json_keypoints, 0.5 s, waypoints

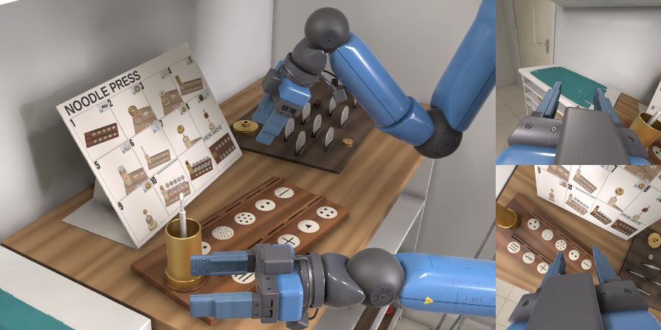R 522 -99 203, 47 -4 -88, 29 -94 20, 54. L 532 336 192, 97 26 0, 26 -97 0, 63. Base. Camera 384 842 670, 15 -85 -50, -98 -18 1
{"right": {"points": [466.3, -93.9, 308.7, 511.7, -64.4, 195.4, 533.1, -133.8, 210.2]}, "left": {"points": [416.5, 304.3, 191.1, 543.1, 295.6, 191.6, 521.4, 375.7, 191.7]}, "base": [0.0, 0.0, 0.000]}

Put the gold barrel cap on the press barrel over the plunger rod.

{"right": {"points": [483.6, -214.4, 280.5, 491.9, -205.2, 154.1, 558.0, -246.6, 182.7]}, "left": {"points": [416.8, 304.4, 191.0, 543.5, 295.9, 191.4, 521.7, 375.9, 191.4]}, "base": [-0.1, 0.0, 0.000]}
